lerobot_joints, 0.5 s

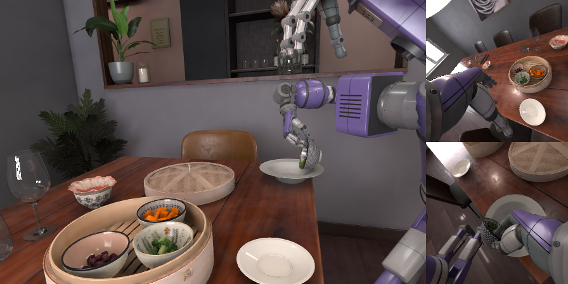R joints -54 39 95 121 125 -100 11, 119 -397 901, -47 67 -57, 76 -1 -65, 0, tips 15 41 123, 24 54 125, 7 54 125, -10 43 55. L joints 159 14 -70 88 -95 109 -108, 485 -22 1169, 0 0 -100, -100 0 0, 96, tips 15 12 123, 21 -106 124, 4 -106 125, -13 -107 122. Torso joints 278. Camera 828 317 1126, -40 -89 -22, -91 42 -5
{"right_j1.pos": -54.1, "right_j2.pos": 38.7, "right_j3.pos": 95.2, "right_j4.pos": 120.8, "right_j5.pos": 124.8, "right_j6.pos": -100.3, "right_j7.pos": 11.4, "right_grip.pos": 0, "right_thumb_x.pos": 14.8, "right_thumb_y.pos": 41.4, "right_thumb_z.pos": 123.4, "right_index_x.pos": 24.1, "right_index_y.pos": 54.3, "right_index_z.pos": 125.2, "right_middle_x.pos": 6.5, "right_middle_y.pos": 54.1, "right_middle_z.pos": 124.5, "right_ring_x.pos": -10.0, "right_ring_y.pos": 42.8, "right_ring_z.pos": 55.3, "left_j1.pos": 158.6, "left_j2.pos": 14.3, "left_j3.pos": -69.6, "left_j4.pos": 87.5, "left_j5.pos": -95.0, "left_j6.pos": 109.1, "left_j7.pos": -108.4, "left_grip.pos": 100, "left_thumb_x.pos": 15.0, "left_thumb_y.pos": 12.0, "left_thumb_z.pos": 123.1, "left_index_x.pos": 21.1, "left_index_y.pos": -105.7, "left_index_z.pos": 124.2, "left_middle_x.pos": 4.0, "left_middle_y.pos": -106.2, "left_middle_z.pos": 125.3, "left_ring_x.pos": -12.6, "left_ring_y.pos": -106.9, "left_ring_z.pos": 121.5, "t1.pos": 278.3}

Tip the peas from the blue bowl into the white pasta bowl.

{"right_j1.pos": -53.8, "right_j2.pos": 45.2, "right_j3.pos": 90.3, "right_j4.pos": 111.2, "right_j5.pos": 131.5, "right_j6.pos": -104.0, "right_j7.pos": 24.9, "right_grip.pos": 0, "right_thumb_x.pos": 19.4, "right_thumb_y.pos": 76.8, "right_thumb_z.pos": 102.3, "right_index_x.pos": 19.0, "right_index_y.pos": 32.9, "right_index_z.pos": 114.2, "right_middle_x.pos": 4.9, "right_middle_y.pos": 33.8, "right_middle_z.pos": 111.3, "right_ring_x.pos": -9.9, "right_ring_y.pos": 42.0, "right_ring_z.pos": 55.8, "left_j1.pos": 158.6, "left_j2.pos": 14.4, "left_j3.pos": -69.6, "left_j4.pos": 87.6, "left_j5.pos": -95.0, "left_j6.pos": 109.2, "left_j7.pos": -108.3, "left_grip.pos": 100, "left_thumb_x.pos": 15.0, "left_thumb_y.pos": 12.0, "left_thumb_z.pos": 123.1, "left_index_x.pos": 21.1, "left_index_y.pos": -105.7, "left_index_z.pos": 124.2, "left_middle_x.pos": 4.0, "left_middle_y.pos": -106.2, "left_middle_z.pos": 125.3, "left_ring_x.pos": -12.6, "left_ring_y.pos": -106.9, "left_ring_z.pos": 121.5, "t1.pos": 278.1}
